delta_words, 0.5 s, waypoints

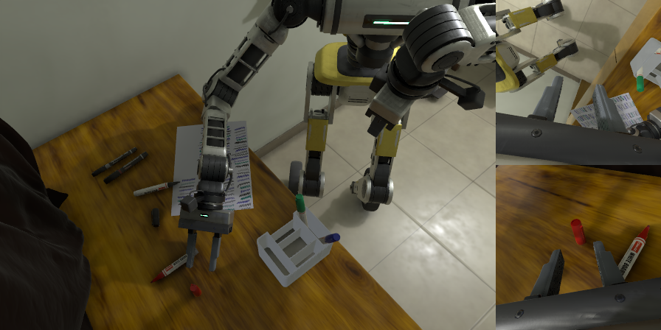R -156 723 231, -15 50 -85, -98 0 18, 40. L 206 471 401, 0 97 24, -66 18 -73, 40. Camera 766, -6 83 56, 100 7 0

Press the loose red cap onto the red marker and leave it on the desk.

R left 9 down 22 near 47 L left 5 near 5 tipaway 2 ccw 9 tipright 1 close 8
